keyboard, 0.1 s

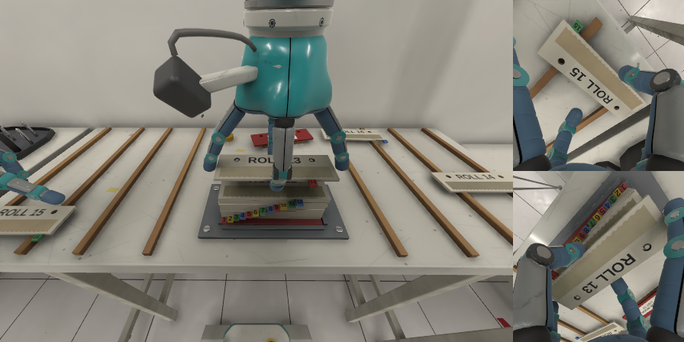R 23 137 158, 1 100 -1, 1 1 100, 42, tips 0 -27 123, 80 0 120, 0 28 123, -80 0 119. L -353 186 135, 0 100 0, 2 0 -100, 56, tips 0 35 123, 95 0 110, 0 -35 123, -93 0 111. Base. Head 0 43. Camera 233, 0 68 73, 100 0 0

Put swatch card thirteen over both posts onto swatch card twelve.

R> x15
